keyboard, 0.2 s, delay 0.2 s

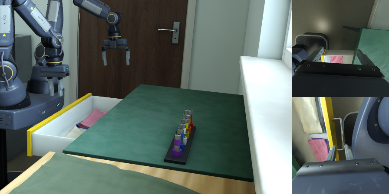R -354 400 1529, 8 100 -1, -97 8 22, 28. L -130 314 1884, 11 99 -2, 97 -11 -22, 110. Base. Camera 1206, 2 25 97, 100 -6 0

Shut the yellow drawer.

R> f18 L> x1
